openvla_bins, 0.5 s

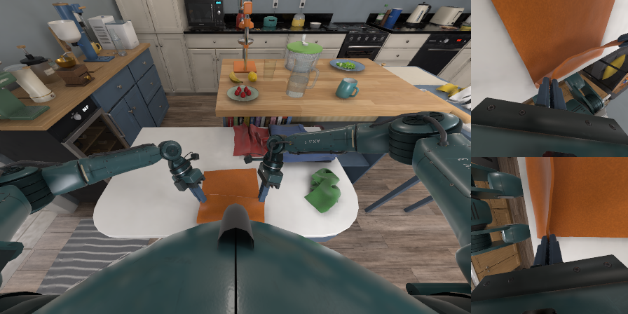R 96 150 580, -22 92 32, -12 -35 93, 3. L -122 152 573, 41 83 38, 77 -9 -63, 5. Base. Head 0 49. Camera 1400, 0 -66 -75

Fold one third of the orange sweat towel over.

128 129 152 109 125 125 14 129 129 152 112 125 127 16 128 128 128 128 128
